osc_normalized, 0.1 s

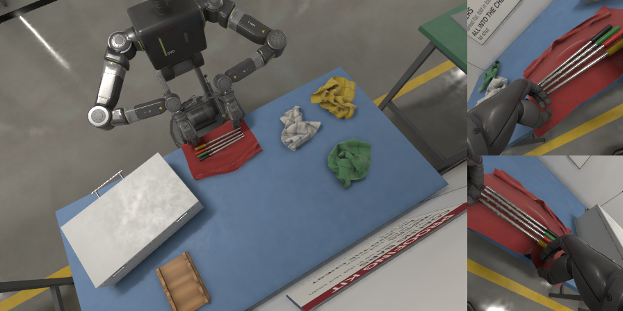R 432 -125 865, 1 0 -100, 100 0 1, 14, tips 15 32 124, 24 61 126, 7 61 125, -10 40 66, -21 39 59. L 445 84 864, 0 1 -100, -100 -1 0, 7, tips 15 -37 123, 23 -60 125, 6 -58 124, -10 -40 62, -21 -39 56. Base. Camera 1054 -152 2019, -36 12 -92, 46 88 -6

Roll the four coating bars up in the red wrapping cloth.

[0.000, 0.000, 0.000, 0.000, 0.000, 0.000, 0.73, 0.000, 0.000, 0.000, 0.000, 0.000, 0.000, 0.000, 0.000, 0.000, 0.000, 0.000, 0.000, 0.000, 0.000, 0.000, 0.000, 0.000, 0.000, 0.000, 0.000, 0.000, 0.79, 0.000, 0.000, 0.000, 0.004, -0.007, 0.002, 0.000, 0.000, 0.000, 0.000, 0.000, 0.000, -0.002, 0.004, 0.010, 0.000, 0.000, 0.000]
